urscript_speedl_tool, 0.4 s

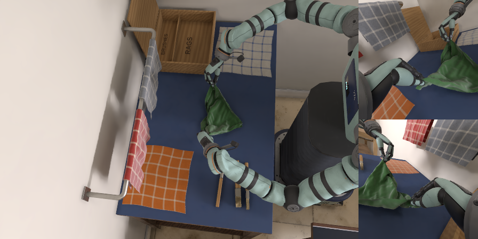R 31 1264 684, 2 89 -45, -91 -17 -38, 0, tips 14 35 105, 19 42 106, 3 38 105. L -3 1262 446, 11 91 40, 72 20 -66, 0, tips 12 -37 105, 18 -43 106, 2 -39 106. Base. Camera 1364, -8 92 38, 100 9 0

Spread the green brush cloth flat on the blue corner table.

speedl(in_tool([-0.017, -0.011, -0.017, 0.00, 0.00, 0.00]), a=5) # right
rq_move(255) # right
set_thumb([0.000, 0.000, 0.000]) # right
set_index([0.000, 0.000, 0.000]) # right
set_middle([0.000, 0.000, 0.000]) # right
speedl(in_tool([-0.018, 0.014, -0.017, 0.00, 0.00, 0.00]), a=5) # left
rq_move(255) # left
set_thumb([0.000, 0.000, 0.000]) # left
set_index([0.000, 0.000, 0.000]) # left
set_middle([0.000, 0.000, 0.000]) # left
set_base([0.000, 0.000, 0.000])
